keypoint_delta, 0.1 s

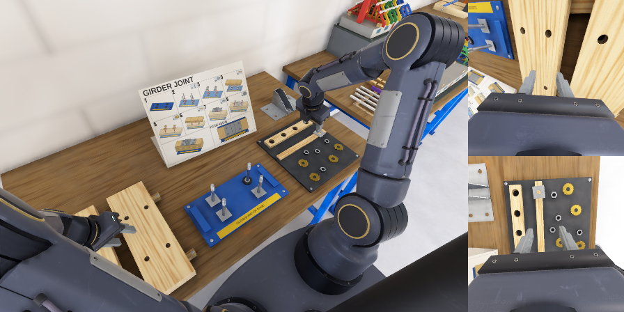R 312 617 692, 29 93 23, 63 -1 -77, 53. L -277 663 275, 28 90 34, -76 42 -50, 42. Base. Camera 760, 3 76 65, 100 -3 0

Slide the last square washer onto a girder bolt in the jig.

R543511544497499503499500505 L500500500 B500500500
